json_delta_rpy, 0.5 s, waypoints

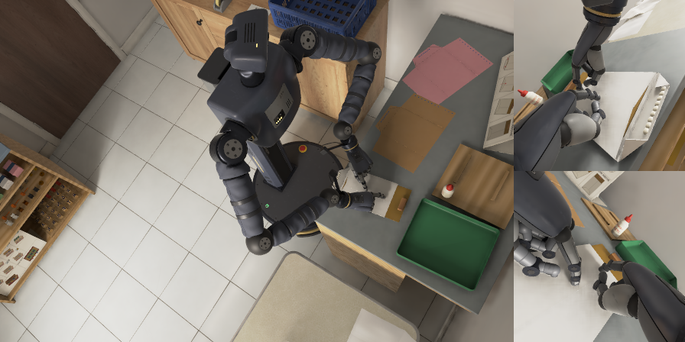R 467 -56 799, 14 10 -99, 81 57 17, 0, tips 33 78 94, 29 112 121, 6 40 64, -10 38 59, -22 38 55. L 387 32 799, 14 -9 -99, -87 47 -16, 0, tips 32 -78 95, 30 -113 120, 6 -40 64, -10 -37 59, -22 -37 55. Base. Camera 717 -478 2454, -40 18 -90, 81 53 -25

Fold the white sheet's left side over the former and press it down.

{"right": {"position": {"x": 0.2, "y": 1.4, "z": -6.0}, "rotation": {"roll": -1.2, "pitch": 1.0, "yaw": -0.4}, "thumb": {"thumb_x": -0.2, "thumb_y": -0.4, "thumb_z": 0.4}, "index": {"index_x": -0.6, "index_y": -7.1, "index_z": 2.2}, "middle": {"middle_x": -0.1, "middle_y": -0.4, "middle_z": -0.1}, "ring": {"ring_x": -0.1, "ring_y": 0.1, "ring_z": 0.5}, "little": {"little_x": 0.1, "little_y": 0.0, "little_z": 0.0}}, "left": {"position": {"x": 2.0, "y": 8.1, "z": -5.2}, "rotation": {"roll": 0.9, "pitch": 1.0, "yaw": 0.4}, "thumb": {"thumb_x": 0.3, "thumb_y": 0.1, "thumb_z": 0.6}, "index": {"index_x": -6.0, "index_y": 15.4, "index_z": 4.3}, "middle": {"middle_x": 0.0, "middle_y": 0.0, "middle_z": -0.1}, "ring": {"ring_x": 0.0, "ring_y": 0.2, "ring_z": -0.3}, "little": {"little_x": 0.2, "little_y": 0.0, "little_z": -0.6}}, "base": {"forward": -0.1, "left": 0.0, "turn_left": 0.0}}
